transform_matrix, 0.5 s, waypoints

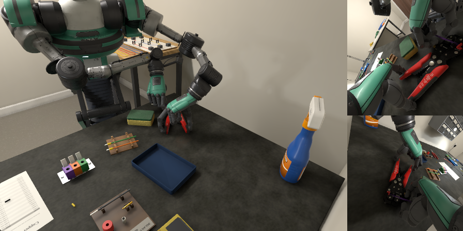R 357 227 7, 6 13 -99, 88 -47 -1, 6, tips 17 32 106, 18 62 108, 6 44 72, -10 40 64, -21 39 58. L 522 204 15, 18 -10 -98, 39 92 -3, 84, tips 14 2 125, 24 -97 126, 6 -98 126, -10 -42 56, -22 -42 51. Base. Camera 1059 -67 457, -76 36 -54, 43 90 0
right matrix: 0.468 0.881 0.062 0.357 0.872 -0.472 0.131 0.227 0.145 -0.007 -0.989 0.007; gripper: 0.006; thumb: 0.017 0.032 0.106; index: 0.018 0.062 0.108; middle: 0.006 0.044 0.072; ring: -0.010 0.040 0.064; little: -0.021 0.039 0.058
left matrix: -0.905 0.386 0.178 0.522 0.373 0.922 -0.102 0.204 -0.203 -0.026 -0.979 0.015; gripper: 0.084; thumb: 0.014 0.002 0.125; index: 0.024 -0.097 0.126; middle: 0.006 -0.098 0.126; ring: -0.010 -0.042 0.056; little: -0.022 -0.042 0.051
base: 0.000 0.000 0.000

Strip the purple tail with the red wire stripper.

right matrix: 0.430 0.900 0.077 0.362 0.870 -0.436 0.231 0.219 0.241 -0.032 -0.970 0.038; gripper: 0.022; thumb: 0.016 0.020 0.108; index: 0.016 0.074 0.108; middle: 0.006 0.044 0.073; ring: -0.010 0.040 0.066; little: -0.021 0.039 0.059
left matrix: -0.906 0.384 0.176 0.522 0.371 0.923 -0.105 0.204 -0.203 -0.030 -0.979 0.014; gripper: 0.069; thumb: 0.015 -0.015 0.127; index: 0.024 -0.090 0.127; middle: 0.007 -0.090 0.126; ring: -0.010 -0.041 0.057; little: -0.021 -0.041 0.052
